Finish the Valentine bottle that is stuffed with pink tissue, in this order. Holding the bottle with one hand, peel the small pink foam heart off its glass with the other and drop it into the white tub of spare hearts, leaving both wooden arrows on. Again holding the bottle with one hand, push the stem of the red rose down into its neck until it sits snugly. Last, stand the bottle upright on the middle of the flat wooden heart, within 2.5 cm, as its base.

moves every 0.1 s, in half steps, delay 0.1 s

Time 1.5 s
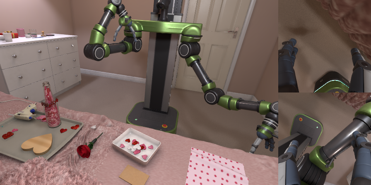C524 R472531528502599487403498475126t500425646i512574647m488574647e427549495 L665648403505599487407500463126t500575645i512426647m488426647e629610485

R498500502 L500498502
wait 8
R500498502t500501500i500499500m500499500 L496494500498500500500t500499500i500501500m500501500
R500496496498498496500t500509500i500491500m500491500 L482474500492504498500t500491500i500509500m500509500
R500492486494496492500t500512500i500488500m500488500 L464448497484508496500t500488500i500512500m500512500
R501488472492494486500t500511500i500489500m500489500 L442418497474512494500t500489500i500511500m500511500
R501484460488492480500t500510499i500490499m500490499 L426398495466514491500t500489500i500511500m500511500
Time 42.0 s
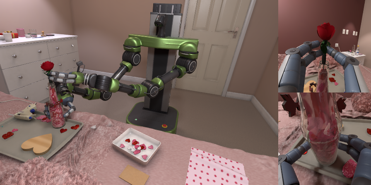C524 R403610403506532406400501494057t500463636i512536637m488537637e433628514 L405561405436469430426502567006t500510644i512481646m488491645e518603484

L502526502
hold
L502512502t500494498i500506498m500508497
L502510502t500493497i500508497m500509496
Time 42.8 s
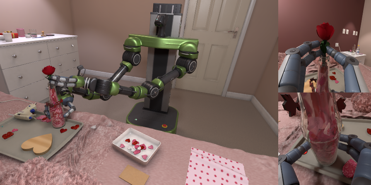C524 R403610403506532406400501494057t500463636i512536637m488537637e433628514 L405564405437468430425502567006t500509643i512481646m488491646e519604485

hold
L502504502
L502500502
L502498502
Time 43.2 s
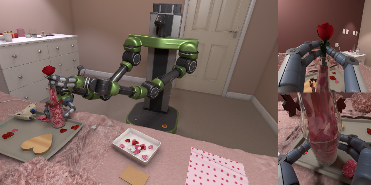C524 R403610403506532406400501494057t500463636i512536637m488537637e433629514 L405564405436468430425502567005t500509643i512481646m488491645e519604484

L502496504
L502496504
L502496504
hold
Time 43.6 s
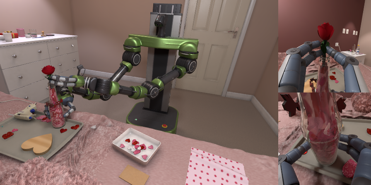C524 R403610403506532406400501494057t500463636i512536637m488537637e433628514 L405563405436469430425502567004t500509643i512482646m488491645e519604485

hold
hold
Lt500494497i500506498m500508496
Lt500498499i500502499m500503499
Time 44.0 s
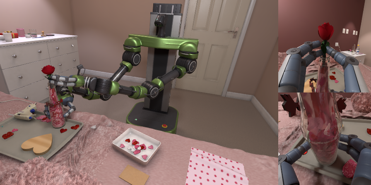C524 R403610403506532406400501494057t500463636i512536637m488537637e433628514 L405563405436469430426502567004t500509643i512482646m488492645e519604485

Lt500501500i500499500m500499500
Lt500502500i500498500m500498500
Lt500503500i500496500m500497500
Lt500504500i500495500m500496500
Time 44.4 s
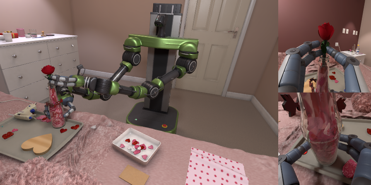C524 R403610403506532406400501494057t500463636i512536637m488537637e433628514 L405563405436469430426502567009t500511643i512480646m488489646e519604485

Lt500516501i500490500m500484500
Lt500519501i500493500m500482500
Lt500518501i500498500m500483500
Lt500508501m500495501
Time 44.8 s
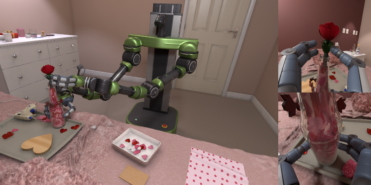C524 R403610403506532406400501494057t500463636i512536637m488537637e433628514 L405563405436469430426502567038t500528644i512472646m488473646e519604485

Lt500500501m500501501
Lt500496501
hold
hold
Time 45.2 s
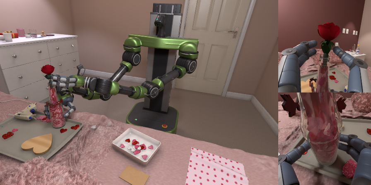C524 R403610403506532406400501494057t500463636i512536637m488537637e433628514 L405563405436469430426502567037t500528646i512474646m488473647e519604485

hold
L504492502
L504488502
hold
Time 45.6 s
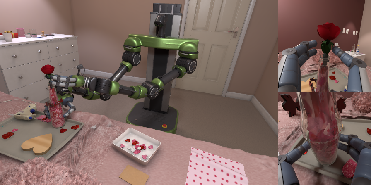C524 R403610403506532406400501494057t500463636i512536637m488537637e433628514 L405563405436469430426502567036t500527646i512474646m488474647e519604485

hold
L502496502
L502496502
hold
hold
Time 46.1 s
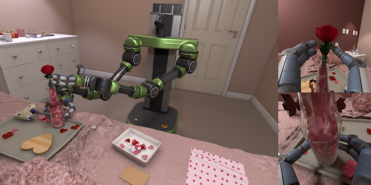C524 R403610403506532406400501494057t500463636i512536637m488537637e433628514 L405562405436469430426502567036t500527646i512474646m488474647e519604484

L502496502t500495500i500505500m500505500
L500496500
L498496500t500495500m500505500
Lt500500499i500499500m500505500
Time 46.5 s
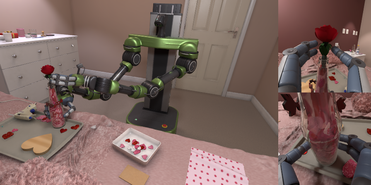C524 R403610403506532406400501494057t500463636i512536637m488536637e433628514 L404562405436469430426502567030t500524646i512476647m488478647e518603484

Lt500501500m500505500
Lm500505500
Li500501500m500505500
Lm500505500
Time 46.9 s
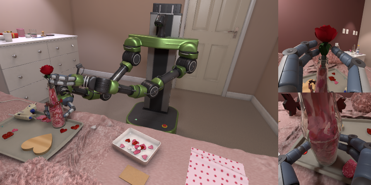C524 R403610403506532406400501494057t500463636i512536637m488536637e433628514 L404562405436469430426502567029t500525646i512475647m488483647e518602484

R502498502500500502500 Lm500505500
Lt500497499i500502499m500501499
Lt500493498i500504499m500503498
Lt500492498i500505499m500503498
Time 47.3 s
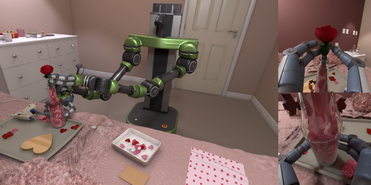C524 R403610403506532406400500494057t500463636i512536637m488536637e433629514 L404562405436469430426502567027t500525646i512476647m488485647e518602484

Lt500492498i500506499m500505499
Li500507498m500506498
Lt500493498
R502496500 Lt500492498i500508498m500506498
Lt500491497m500506498
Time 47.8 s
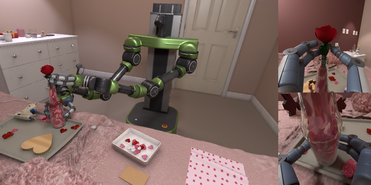C524 R403610403506532406400500494057t500463636i512536637m488536637e433629514 L404562405436469430426502567024t500523645i512477646m488487646e518602484

hold
Lm500506498
Li500508498m500507498
hold
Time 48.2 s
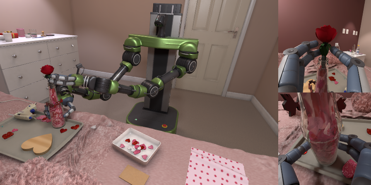C524 R403610403506532406400500494057t500463636i512536637m488536637e433628514 L404562405436469430426502567022t500522645i512478646m488487646e518602484

Lt500491498
Li500508498
Lt500491497
Lt500490497i500509498m500508497
hold
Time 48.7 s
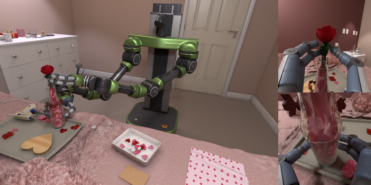C524 R403610403506532406400500494057t500463636i512536637m488536637e433628514 L404562405436469430426502567021t500521645i512478646m488487646e518602484

L504498500
Lt500490497m500508497
hold
L504488502
L506470504
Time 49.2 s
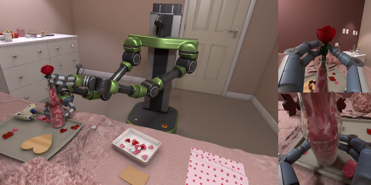C524 R403610403506532406400500494057t500463636i512536637m488536637e433628514 L404562405436469430426502567019t500520645i512479646m488488646e518602484

L508450504
L508432504t500490497i500509497m500508497
L506420504
L504406502
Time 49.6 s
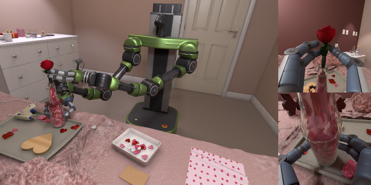C524 R403610403506532406400500494057t500463636i512536637m488536637e433628514 L404553405436469430426502567019t500520645i512479646m488488646e517599483

L504394502
L504388502
L504396502
L504412502
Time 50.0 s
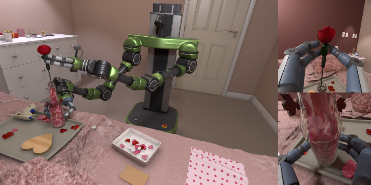C524 R403610403506533406400500494057t500463636i512536637m488536637e433628514 L404536405436469430426502567016t500518644i512480646m488490645e515588482

L504440502
L504470502t500494498i500506499m500505499
hold
hold
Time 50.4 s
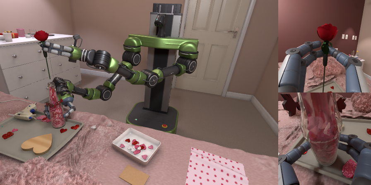C524 R403610403506533406400500494057t500463636i512536637m488536637e433628514 L405529405436469430426502567008t500514643i512484645m488494645e515583481

Lt500494498i500507498m500505498
Li500508498
hold
hold
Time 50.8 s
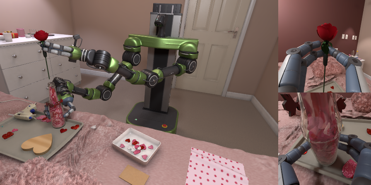C524 R403610403506533406400500494057t500463636i512536637m488536637e433628514 L405529405436469430426502567008t500514643i512483646m488494645e515583481

hold
hold
hold
hold
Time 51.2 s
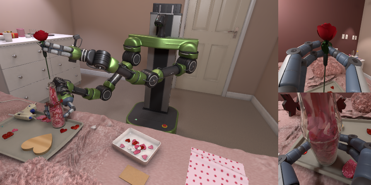C524 R403610403506532406400500494057t500463636i512536637m488536637e433628514 L405529405436469430426502567008t500514643i512483646m488494645e515583481

hold
hold
hold
hold
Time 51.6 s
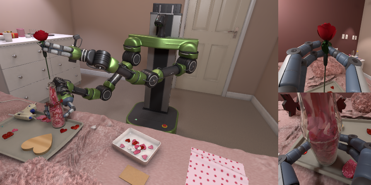C524 R403610403506532406400500494057t500463636i512536637m488536637e433628514 L405529405436469430426502567007t500514643i512483646m488494645e515583481

hold
hold
hold
hold
hold
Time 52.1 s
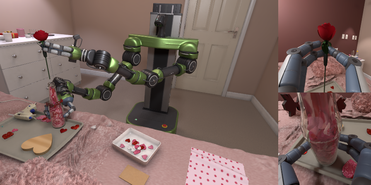C524 R403610403506532406400500494057t500463636i512536637m488536637e433628514 L405529405436469430426502567007t500514643i512484646m488494645e515583481

Li500509497
hold
Lm500505498
L504510500500500498500t500493498
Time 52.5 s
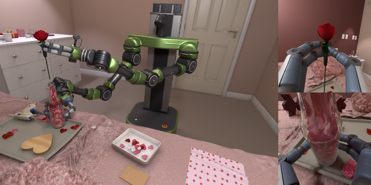C524 R403610403506532406400500494057t500463636i512536637m488536637e433628514 L405529405436469430426502567007t500513643i512484646m488494645e515583481

L506526498500500496500
L506544498i500509496m500505498
L506558498
L504574502
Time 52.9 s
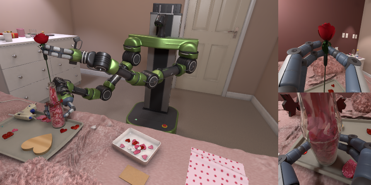C524 R403610403506532406400500494057t500463636i512536637m488536637e433628514 L405534405436470430426503567006t500513643i512485646m488495645e516587481

L504592502
L504602502
L504604502
L504586502
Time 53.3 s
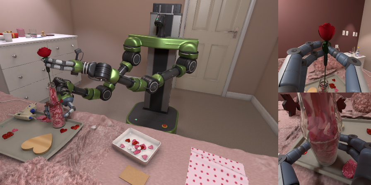C524 R403610403506532406400500494057t500463636i512536637m488536637e433628514 L405549405435470430426503567006t500513643i512485645m488495645e517598483

L504564502
L504542502
L504532502
L504524502
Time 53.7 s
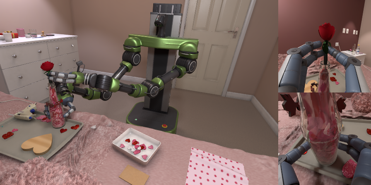C524 R403610403506532406400500494057t500463636i512536637m488536637e433628514 L405561405436470430426503567006t500513643i512485645m488495645e519603484

L502522502
L502514502
hold
Lt500493498i500509497m500506497
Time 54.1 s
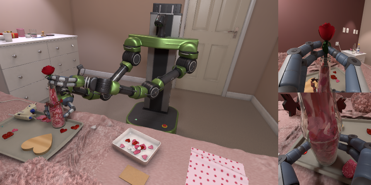C524 R403610403506533406400500494057t500463636i512536637m488536637e433628514 L405563405436469430426503567006t500513643i512485645m488495645e519604484

hold
hold
hold
Lt500494498i500508497m500506498
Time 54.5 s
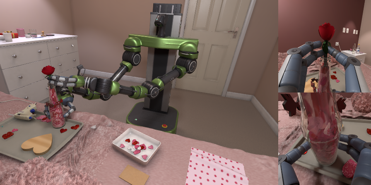C524 R403610403506532406400500494057t500463636i512536637m488536637e433628514 L405563405436469430426503567005t500513644i512485645m488495645e519604484

Lt500498499i500503499m500503499
L502502502t500501500i500499500m500499500
Lt500502500i500498500m500498500
L502500502t500503500i500497500m500497500
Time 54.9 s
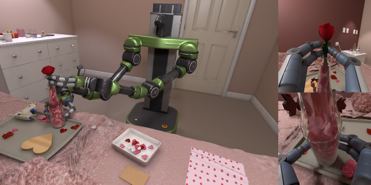C524 R403610403506532406400500494057t500463636i512536637m488536637e433628514 L405564405436469430426503567007t500514644i512484646m488494646e519604484

Lt500504500i500496500m500496500
Lt500513501i500489501m500482500
L504500502t500524501i500481501m500471500
R502498502 Lt500522501i500482501m500465499
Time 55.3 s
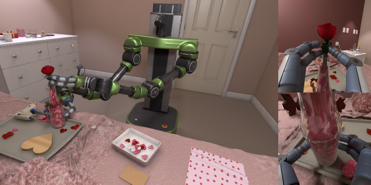C524 R403610403506532406400500494057t500463636i512536637m488536637e433628514 L405564405436470430426503567024t500522644i512477646m488484646e519604484

L504496502t500512500i500490500m500478499
Lt500503500i500496500m500494500
Lm500503501
hold
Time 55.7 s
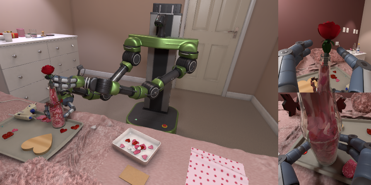C524 R403610403506532406400500494057t500463636i512536637m488536637e433629514 L405564405436470430426503567059t500538645i512464647m488459646e519604484

hold
hold
Lm500501500
hold
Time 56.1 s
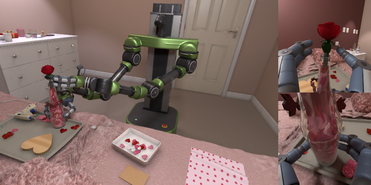C524 R403610403506532406400500494057t500463636i512536637m488536637e433629514 L405564405436470430426503567057t500538645i512464647m488462646e519604484

Ri500492498m500492498 Lt500502500i500498500m500499500
Rt500515497i500488497m500488497 L514494514
Rt500516496m500487497 L529490531i500498500
L549488551m500499500
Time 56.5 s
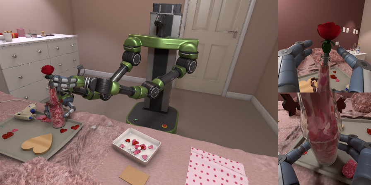C524 R403610403506532406400500494056t500463636i512536637m488536637e433629514 L406563405436470430426503567060t500539645i512462647m488462646e520607485

R502496502i500488497 L565484561502500498500i500499500
R502480500 L583480558508498492500
R502460496500502500500 L597474546518498486500
R499450470500506500500 L604474524526496482500
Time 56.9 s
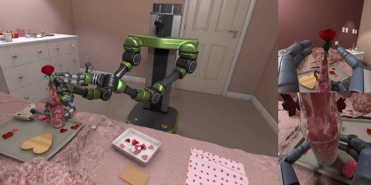C524 R403609403506533406400500494056t500463636i512536637m488536637e433628513 L416561415435473429426504567060t500539645i512462647m488462646e525620489

R495460438500512500500 L602474506532496479500
R492478410500516500500 L588480494530496481500
R490490396500520500500 L570484493526498482500
R490494390500520502500 L546488495518498488500
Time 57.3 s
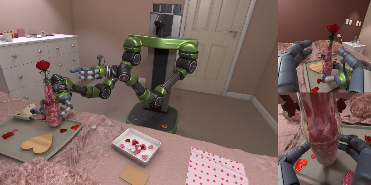C524 R402604392500533405400501500056t500463636i512536637m488536637e433619506 L432558416434493425425501566061t500539645i512461647m488462646e528622486

R490496390500522502500
R492500402500520502500 L510496500
R493508420500516500500
R497516446500510500500
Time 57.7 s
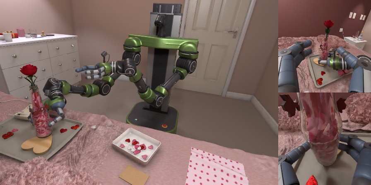C524 R400604374489533406401500511056t500463636i512536637m488536637e435607498 L436557416435500424424500565061t500539645i512461647m488462646e529621485

R499520472
R500518492
hold
hold
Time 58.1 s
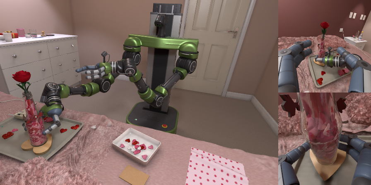C524 R399607369486533407401500515056t500463636i512536637m488536637e435604496 L436557416435500424424500565061t500539645i512461647m488462646e529621485

hold
hold
hold
hold
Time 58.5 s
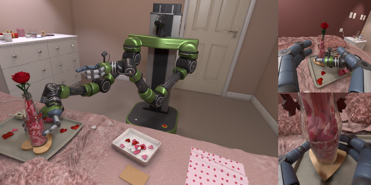C524 R399607369486533407401500515056t500463636i512536637m488536637e435604496 L436557416435500424424500565061t500539645i512461647m488462646e529621485

L500498500
hold
hold
hold
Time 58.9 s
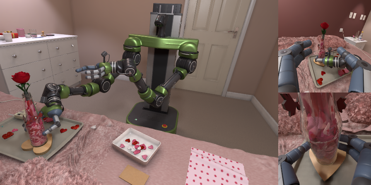C524 R399607369486533407401500515056t500463636i512536637m488536637e435604496 L436557415435500424424500565061t500539645i512461647m488462646e529621485

Rt500511497i500492498m500492498
Rt500502500i500498500m500498500
Rt500499502i500501502m500501502
Rt500498504i500502504m500502504
